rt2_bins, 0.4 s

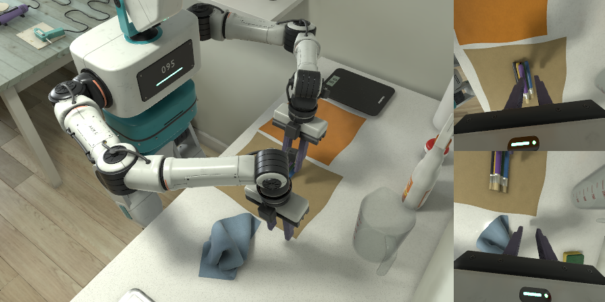R 611 -125 993, 4 17 -98, 100 3 5, 36. L 513 74 975, 1 -10 -100, 100 4 0, 28. Base. Camera 864 -595 1837, -44 51 -74, 77 64 -3

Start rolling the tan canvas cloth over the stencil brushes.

0 127 148 120 129 134 128 183 162 162 126 117 127 128 191 128 128 128
